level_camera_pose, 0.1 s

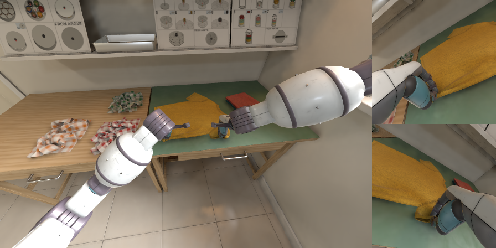R 192 524 432, -1 100 0, 11 0 99, 0, tips 22 53 149, 28 70 153, 6 66 151. L -103 524 413, 1 100 1, 31 1 -95, 0, tips 22 -58 148, 30 -68 153, 6 -67 152. Base. Head -9 46. Camera 1323, 0 71 70, 100 0 0
R548631358499600500511500599000t500500500i500500500m500500500 L474631353501600501531501405000t500500500i500500500m500500500 B500500500 E500500

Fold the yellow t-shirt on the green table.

R548632359500600500511500599000t504524490i501479492m500495499 L474632355501600501531501405000t504480491i499518492m501506497 E499500
